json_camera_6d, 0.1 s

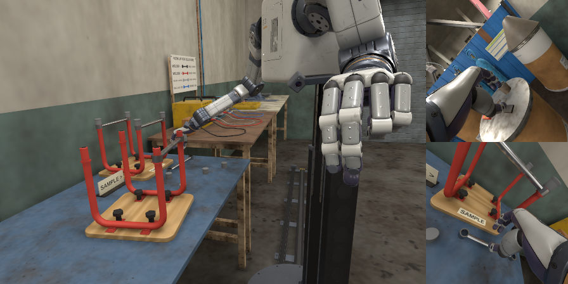R -180 30 1362, -15 92 36, -87 -30 40, 32, tips 15 24 125, 23 70 125, 6 70 125, -10 40 66, -22 39 59. L 139 25 267, -16 94 -31, 53 34 77, 40, tips 15 -19 124, 23 -74 126, 6 -75 125, -10 -40 66, -21 -39 60. Base. Camera 1201, -4 -97 -25
{"right": {"position": [-0.180, 0.030, 1.362], "rotation": [-0.476, 0.254, -0.842, -0.867, -0.298, 0.400], "gripper": 0.032, "thumb": [0.015, 0.024, 0.125], "index": [0.023, 0.070, 0.125], "middle": [0.006, 0.070, 0.125], "ring": [-0.010, 0.040, 0.066], "little": [-0.022, 0.039, 0.059]}, "left": {"position": [0.139, 0.025, 0.267], "rotation": [-0.830, 0.043, 0.556, 0.535, 0.343, 0.772], "gripper": 0.040, "thumb": [0.015, -0.019, 0.124], "index": [0.023, -0.074, 0.126], "middle": [0.006, -0.075, 0.125], "ring": [-0.010, -0.040, 0.066], "little": [-0.021, -0.039, 0.060]}, "base": [0.000, 0.000, 0.000]}

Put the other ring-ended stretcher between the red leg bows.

{"right": {"position": [-0.180, 0.055, 1.411], "rotation": [-0.438, 0.239, -0.867, -0.898, -0.161, 0.409], "gripper": 0.032, "thumb": [0.015, 0.023, 0.125], "index": [0.023, 0.071, 0.126], "middle": [0.006, 0.071, 0.125], "ring": [-0.010, 0.040, 0.066], "little": [-0.022, 0.039, 0.060]}, "left": {"position": [0.139, 0.025, 0.268], "rotation": [-0.830, 0.043, 0.556, 0.535, 0.343, 0.772], "gripper": 0.041, "thumb": [0.015, -0.019, 0.124], "index": [0.023, -0.074, 0.126], "middle": [0.006, -0.075, 0.125], "ring": [-0.010, -0.040, 0.065], "little": [-0.021, -0.039, 0.060]}, "base": [0.000, 0.000, 0.000]}
